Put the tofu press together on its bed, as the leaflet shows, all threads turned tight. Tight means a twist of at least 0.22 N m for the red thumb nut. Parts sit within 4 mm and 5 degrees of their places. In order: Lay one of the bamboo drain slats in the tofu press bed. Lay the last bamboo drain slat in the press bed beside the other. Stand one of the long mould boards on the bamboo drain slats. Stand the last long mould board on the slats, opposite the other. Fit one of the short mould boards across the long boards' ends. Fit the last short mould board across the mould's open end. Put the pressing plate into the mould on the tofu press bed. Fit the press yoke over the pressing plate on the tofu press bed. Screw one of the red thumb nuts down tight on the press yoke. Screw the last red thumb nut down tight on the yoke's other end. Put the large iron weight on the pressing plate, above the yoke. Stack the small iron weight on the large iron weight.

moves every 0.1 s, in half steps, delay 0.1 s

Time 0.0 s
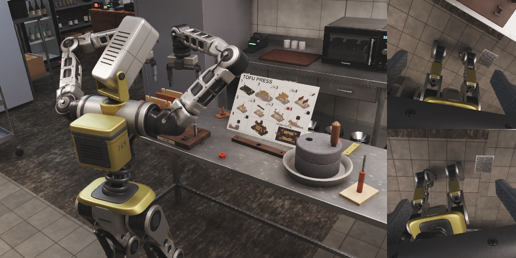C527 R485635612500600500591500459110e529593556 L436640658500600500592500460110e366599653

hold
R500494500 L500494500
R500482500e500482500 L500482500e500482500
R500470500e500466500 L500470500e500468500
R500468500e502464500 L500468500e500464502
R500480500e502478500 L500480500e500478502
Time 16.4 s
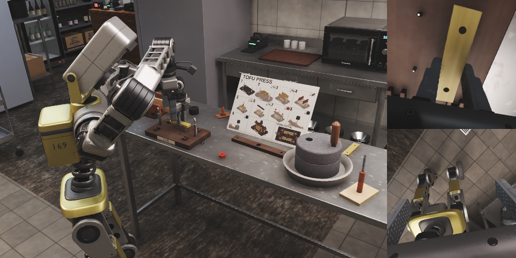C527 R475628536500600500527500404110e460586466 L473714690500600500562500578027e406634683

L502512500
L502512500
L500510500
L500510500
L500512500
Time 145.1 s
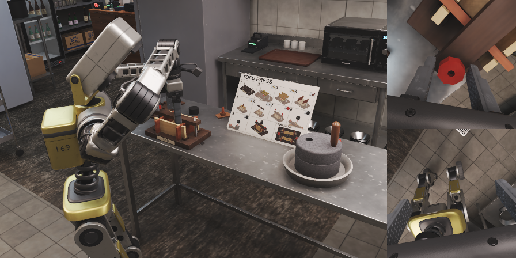C527 R479629531500600500526500403110e463587462 L444697706500600501484501401031e377637679

L500500500500556500500
L500500500500592500500
L500500500500608500494
L500500500500612500500
L500500500500612500500
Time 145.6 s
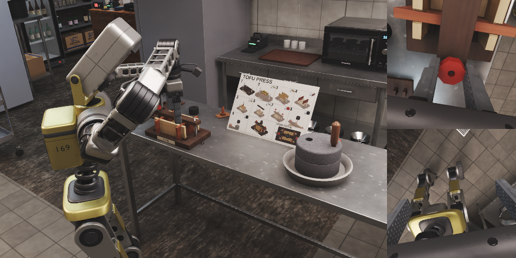C527 R479629531500600500526500403110e463587462 L444697706500600500418500442031e377636679

L502500500500612500500
L502500500500612500500
L502500500500612500500
L502500500502612500500
L502500500500612500500
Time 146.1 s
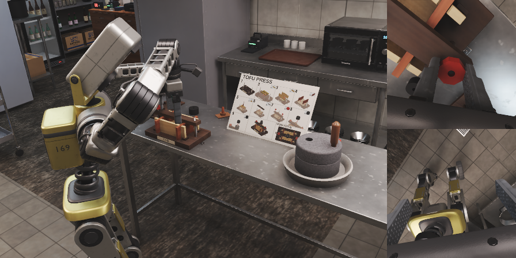C527 R479629531500600500526500403110e463587462 L443697706500600500409500541031e377636679

L502498500500612500500
L502498500500612498500
L504498501500612498500
L504498501500612498500
L504498501500612498500
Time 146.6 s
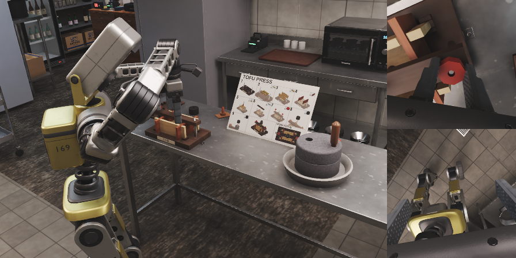C527 R479629531500600500526500403110e463587462 L443697706500600500490500600031e377636679

L504498499500612498500
L504498499500612498500
L504498499500612500500
L502498498500612500500
L502498498500614498500
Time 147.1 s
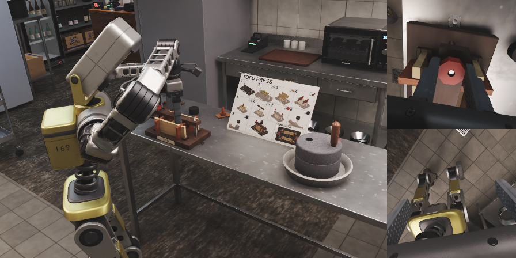C527 R479629531500600500526499403110e463587462 L443697706499600500581500559031e377636679

L502498498498614500500
L502498498498612500500
L502498498500612500500
L502498498500612500500
L500498498498612500500
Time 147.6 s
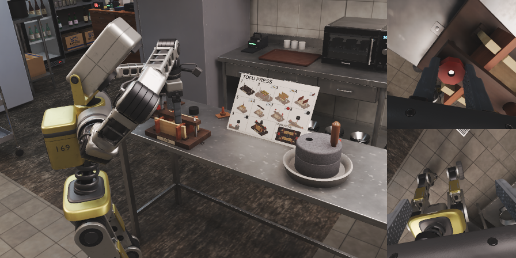C527 R479629531500600500526499403110e463587462 L444697706499600500591501459031e377636679

L500498498500604500500
L500498498500566500500
hold
hold
hold
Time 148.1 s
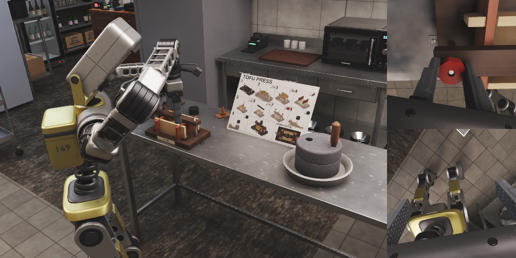C527 R479629531500600500526499403110e463587462 L444697706499600500560501420031e377636679

L500498498500494500511
L500498498500480500500
L500498500500444500500
L500500500498408500500
L500502500498392500500
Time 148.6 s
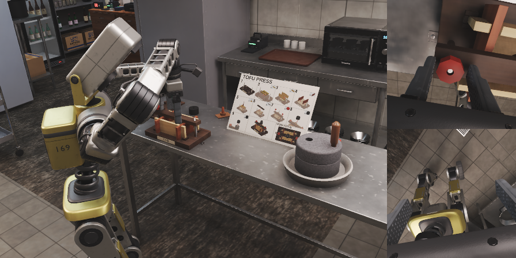C527 R479629531500600500526500403110e463587462 L444696706500600500586500450042e377636679

L500500500500390500500
L500500502502388500500
L498500502500388500500
L498500500500388500500
L500500500500388500500
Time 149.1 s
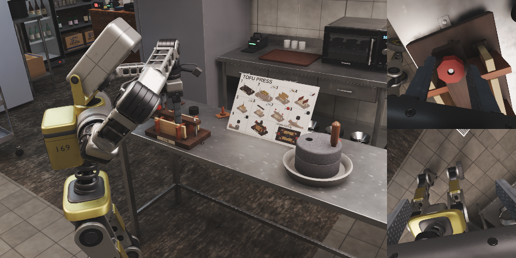C527 R479629531500600500526500403110e463587462 L444697706500600500587500549042e377636679

L500500500500388500500
L500500500500388500500
L500500500500388500500
L502500500500388500500
L500500500500388500500
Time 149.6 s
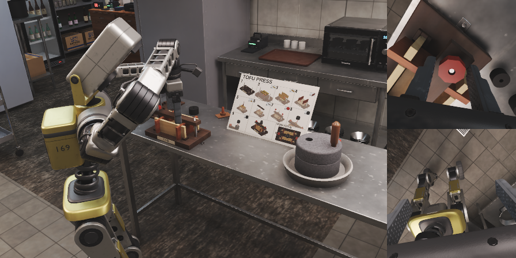C527 R479629531500600500526500403110e463587462 L444697706500600500501500600042e377636679

L500500500500388500500
L500500500500388500500
L500500500500390500500
L500500500500390500500
L500500500500388500500
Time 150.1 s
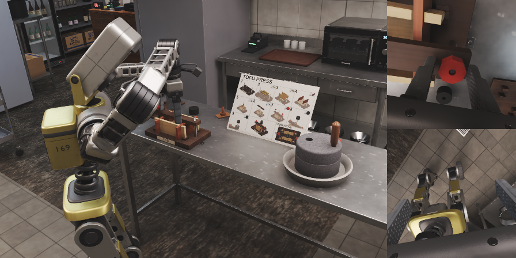C527 R479629531500600500526500403110e463587462 L444697706500600500414500551042e377636679

L500500500500388500500
L500500500500388500500
L500500500500388500500
L500500500500388502500
L500500500500388502500
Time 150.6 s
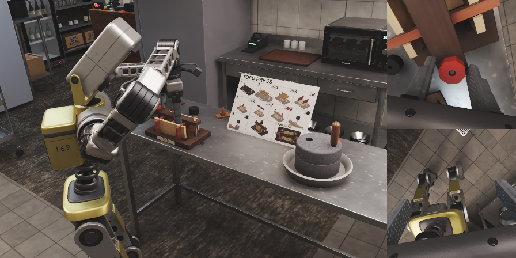C527 R479629531500600500526500403110e463587462 L444697706500600500413500451042e377636679

L500500500500388500500
L500500500500388500500
L500500500500396500500
L500500500500436500500
L500500500500476500500
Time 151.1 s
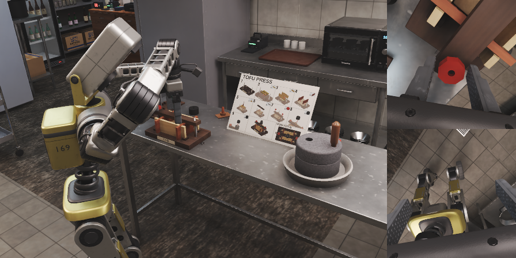C527 R479629531500600500526500403110e463587462 L444697706500600500484500401042e377636679

hold
hold
L500500500500508500485
L500500500500520500500
L500500500500556500500
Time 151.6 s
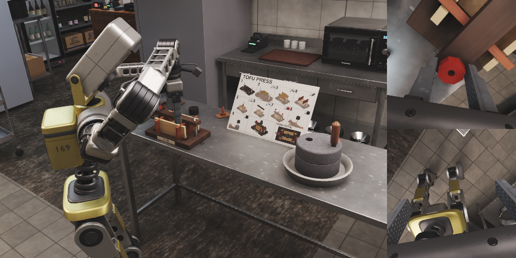C527 R479629531500600500526500403110e463587462 L444697706499600500480500402031e377636679

L500500500500592500500
L500500500500608500500
L500500500500612500494
L500500500500612500500
L502500500500612500500
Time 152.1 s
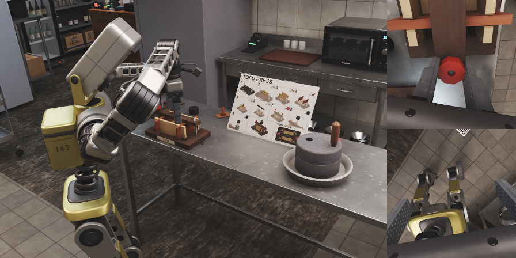C527 R479629531500600500526500403110e463587462 L444697706500600500408500460031e377636679

L502500500500612500500
L502498500500612500500
L502498500500612500500
L502498500500612500500
L502498500500612498500
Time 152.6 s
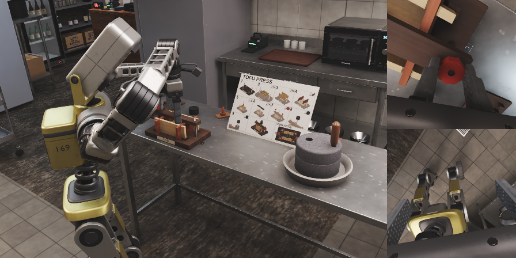C527 R479629531500600500526500403110e463587462 L443697706500600500419500559031e377636679

L502498500500612498500
L504498501500612500500
L504498501500612500500
L504498499500612500500
L502498498500612498500
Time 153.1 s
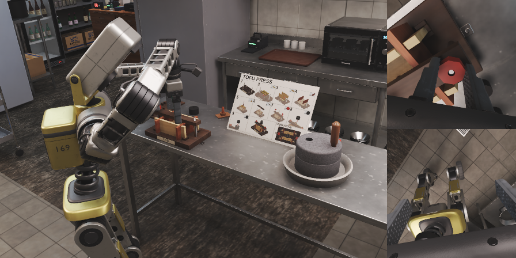C527 R479629531500600500526500403110e463587462 L443697706499600500511500599031e377636679

L502498498498614498500
L502498498498612500500
L502498498500612500500
L502498498500612500500
L502498498500612500500
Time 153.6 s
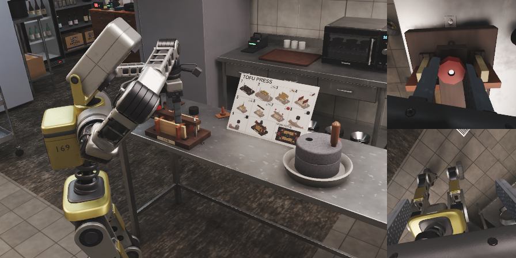C527 R479629531500600500526499403110e463587462 L443697706500600500592500540031e377635679

L502498498500612500500
L502498498500612500500
L502498498500612500500
L500498498500612500500
L500498498500606500500
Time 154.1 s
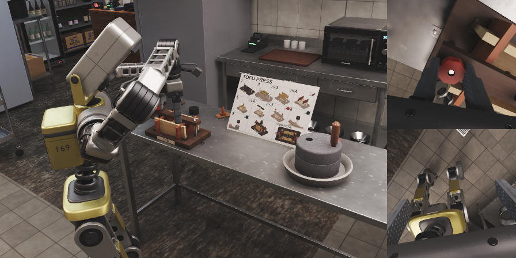C527 R479629531500600500526499403110e463587462 L444697706500600500581500441031e377635679

L500498498500566500500
L500498498500524500500
hold
hold
L500498498500494500511
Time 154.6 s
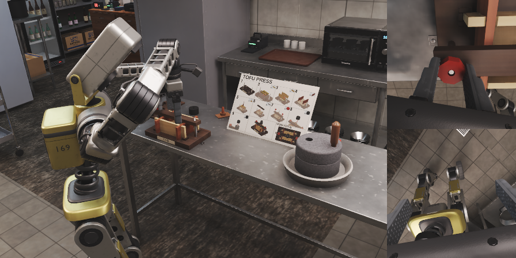C527 R479629531500600500526499403110e463587462 L444697706500600500560500420031e377635679

L500498498500480500500
L500498498500444500500
L500500500500408500500
L500500502500392500500
L500500502500388500500
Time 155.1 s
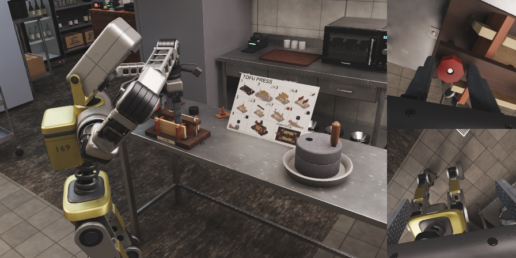C527 R479629531500600500526500403110e463587462 L444697706500600500595500468042e377635679

L500500500500388502500
L500500500500388500500
L500500500500388500500
L498500500500388500500
L500500500500388500500
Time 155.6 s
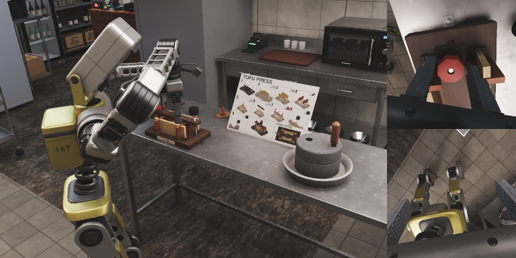C527 R479629531500600500526500403110e463587462 L444697706500600500575501566042e377635679

L500500500500388500500
L500500500500388500500
L500500500500388500500
L500500500500388500500
L500500500500388500500
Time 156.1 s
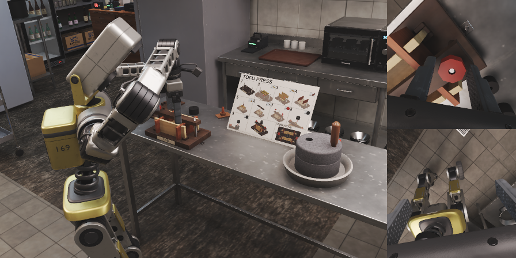C527 R479629531500600500526500403110e463587462 L444697706500600500480500598042e377635679

L500500500500388500500
L500500500500390500500
L500500500500390500500
L500500500500388500500
L500500500500388500500
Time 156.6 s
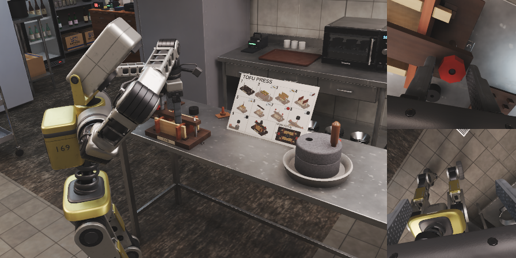C527 R479629531500600500526500403110e463587462 L444697706501600500405501532042e377635679

L500500500500388500500
L500500500500388500500
L500500500500388500500
L500500500500388500500
L500500500500388502500
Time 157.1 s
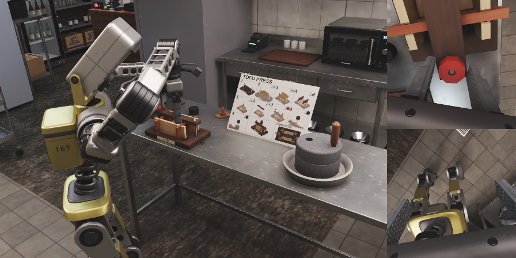C527 R479629531500600500526500403110e463587462 L444697706501600500425501434042e377635679

L500500500500388502500
L500500500500396500500
L500500500500436500500
L500500500500476500500
hold
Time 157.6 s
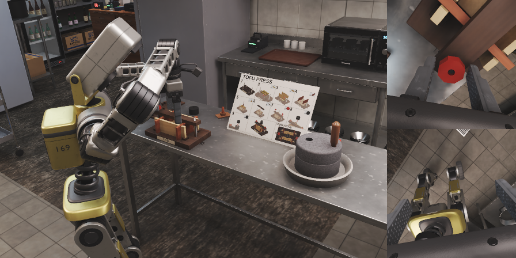C527 R479629531500600500526500403110e463587462 L444697706500600500486500401042e377635679

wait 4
L498500500
hold
hold
hold
L500500500500508500485
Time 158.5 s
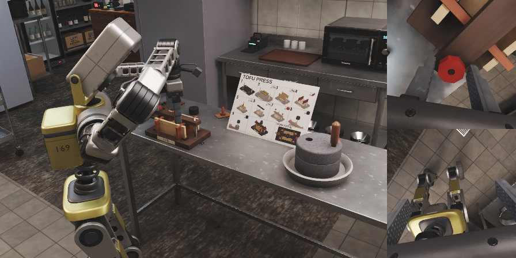C527 R479629531500600500526500403110e463587462 L444697706500600500486500401042e377635679

L500500500500520500500
L500500500500556500500
L500500500500592500500
L500500500500608500493
L500500500500610500504
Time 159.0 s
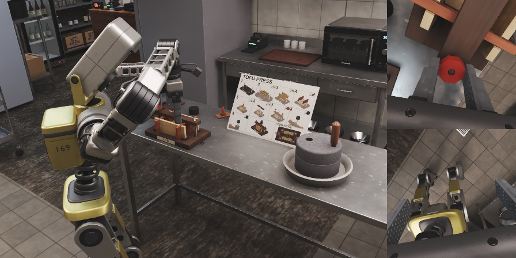C527 R479629531500600500526500403110e463587462 L444697706500600501440500420031e377635679

L500500500500612500500
L500500500500612500500
L500500500500612500500
L500500500500612500500
L500500500500612500500
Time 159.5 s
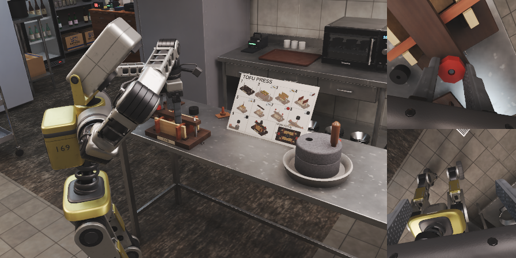C527 R479629531500600500526500403110e463587462 L444697706500600500401500511031e377634679

L500500500500612500500
L500500500500612500500
L500498500500612500500
L500498500500612500500
L500498500500612500500
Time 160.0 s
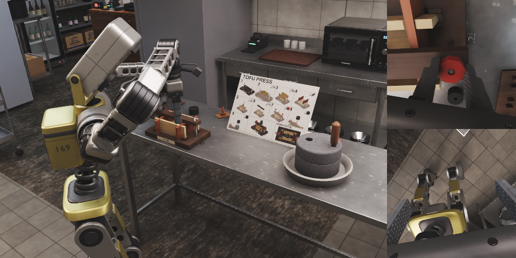C527 R479629531500600500526500403110e463587462 L444697706500600500460500592031e377635679

L500498500500612500500
L500498500500612500500
L500498500500612500500
L500498500500612500500
L500498500500612500500
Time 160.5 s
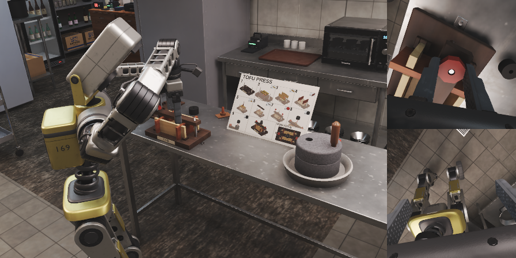C527 R479629531500600500526500403110e463587462 L444697706500600499559501580031e377635679

L500498500500612500500
L500498500500612500500
L500498500500612500500
L500498500500612500500
L500498500500612500500
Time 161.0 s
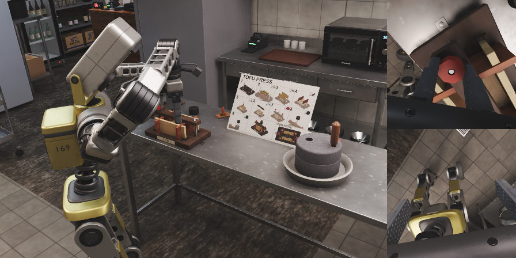C527 R479629531500600500526500403110e463587462 L444697706499600500599501489031e377635679

L500498500500612500500
L500498500500604500500
L500498500500566500500
hold
hold
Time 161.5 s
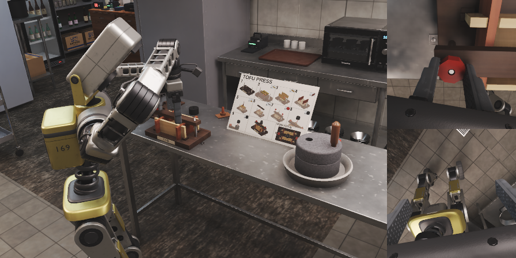C527 R479629531500600500526500403110e463587462 L444697706499600500560501420031e377635679

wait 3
L500496500
hold
hold
L500496500500494500511
L500496500500482500500
L500496500500446500500
